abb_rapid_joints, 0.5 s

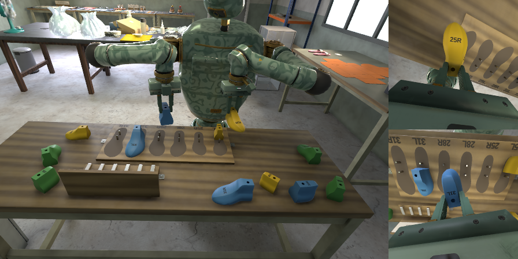R joints 107 61 -80 132 -122 122 15, 403 -242 189, 0 0 -100, -24 97 0, 29. L joints 100 17 -77 121 139 -129 -21, 375 27 175, 0 1 -100, 15 -99 -1, 25. Torso joints 209. Base. Camera 1116 -177 590, -82 6 -57, 4 100 5
T_ROB_R: MoveAbsJ [107.5,61.4,-80.2,131.5,-122.2,121.6,15.0], vmax, fine, tool0;
T_ROB_R: g_MoveTo 28.8;
T_ROB_L: MoveAbsJ [100.2,17.0,-76.8,121.4,139.0,-128.7,-21.0], vmax, fine, tool0;
T_ROB_L: g_MoveTo 24.9;
Set_torso [209.0];
Set_base [0.0,0.0,0.0];

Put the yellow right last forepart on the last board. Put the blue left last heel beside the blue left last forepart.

T_ROB_R: MoveAbsJ [107.6,61.3,-80.2,131.5,-122.2,121.8,15.1], vmax, fine, tool0;
T_ROB_R: g_MoveTo 18.5;
T_ROB_L: MoveAbsJ [100.2,17.1,-76.8,121.6,139.0,-128.7,-21.0], vmax, fine, tool0;
T_ROB_L: g_MoveTo 0.0;
Set_base [10.6,-21.3,-13.5];
